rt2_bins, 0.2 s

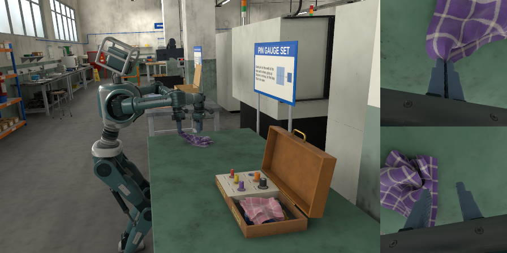R 504 -42 123, -1 9 -100, -47 -88 -8, 38. L 393 124 83, 1 -22 -97, 42 -88 21, 2. Base. Camera 185 -1831 634, 14 96 -26, 99 -15 -5

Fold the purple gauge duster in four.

0 129 130 127 128 128 125 167 128 128 127 128 128 128 253 128 128 128
